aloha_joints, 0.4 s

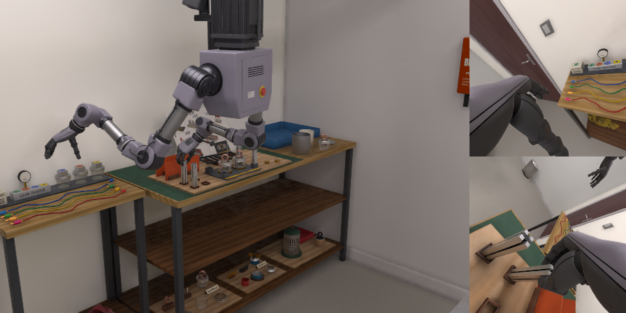R joints 4 12 99 45 -73 -86, 495 -257 134, 40 -8 -91, 20 98 0, 18, tips 15 29 125, 22 62 126, 5 63 125, -11 40 66, -27 37 59. L joints 22 19 100 0 -84 34, 578 428 327, 12 -3 -99, -83 -55 -9, 96, tips 15 12 123, 26 -105 124, 5 -106 125, -16 -106 122, -40 -102 103. Torso joints 769. Base. Camera -1090 1722 897, 52 -81 -28, -84 -54 0
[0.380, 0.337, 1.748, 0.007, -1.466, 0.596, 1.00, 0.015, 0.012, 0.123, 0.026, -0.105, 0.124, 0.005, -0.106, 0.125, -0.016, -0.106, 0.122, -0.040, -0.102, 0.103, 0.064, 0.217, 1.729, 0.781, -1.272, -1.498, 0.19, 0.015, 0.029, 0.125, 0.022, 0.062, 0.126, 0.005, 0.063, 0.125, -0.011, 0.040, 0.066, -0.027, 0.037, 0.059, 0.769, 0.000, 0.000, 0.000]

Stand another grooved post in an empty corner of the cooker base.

[0.380, 0.337, 1.747, 0.007, -1.465, 0.596, 1.00, 0.015, 0.012, 0.123, 0.026, -0.105, 0.124, 0.005, -0.106, 0.125, -0.016, -0.106, 0.122, -0.040, -0.102, 0.103, 0.064, 0.220, 1.743, 0.780, -1.282, -1.487, 0.03, 0.017, 0.053, 0.117, 0.021, 0.048, 0.121, 0.005, 0.053, 0.121, -0.011, 0.040, 0.060, -0.027, 0.037, 0.055, 0.770, 0.000, 0.000, 0.000]
